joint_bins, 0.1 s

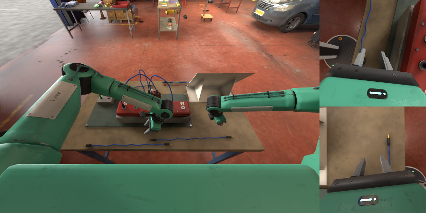R joints 92 53 -125 118 60 -88 -26, 469 -378 113, 5 -51 -86, -99 -14 3, 44. L joints 85 11 -114 109 86 -99 14, 410 76 124, -7 52 -85, 100 8 -3, 44. Torso joints 776. Base. Head 0 53. Camera 131 -2 709, 60 0 -80, 0 -100 0

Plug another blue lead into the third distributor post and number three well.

123 131 122 130 116 119 137 103 127 110 118 115 136 125 131 103 128 128 128 128 128 128
